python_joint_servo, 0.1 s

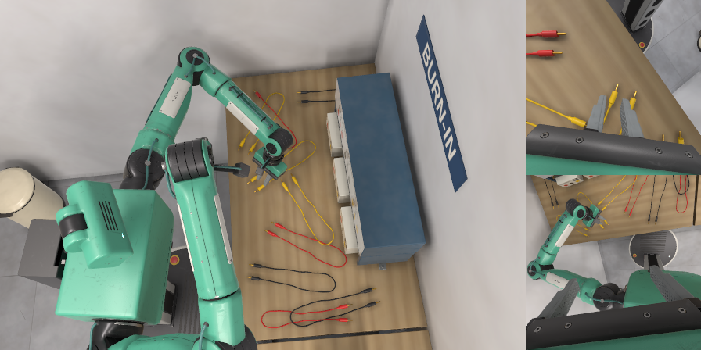R joints 128 -1 -60 83 -53 103 -83, 314 147 650, -3 26 -97, 11 -96 -26, 110. L joints 65 79 -85 118 99 -80 -93, 382 369 84, -30 -25 -92, -77 64 7, 22. Torso joints 706. Base. Camera 529 -246 1611, -9 38 -92, 100 5 -8
right.servo_j([2.228, -0.019, -1.039, 1.442, -0.929, 1.794, -1.450])
right.gripper.move(0.110)
left.servo_j([1.127, 1.374, -1.475, 2.062, 1.730, -1.392, -1.620])
left.gripper.move(0.022)
torso.move(0.706)
base.move(0.000, 0.000, 0.000)

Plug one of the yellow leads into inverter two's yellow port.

left.servo_j([1.086, 1.371, -1.485, 2.035, 1.735, -1.370, -1.841])
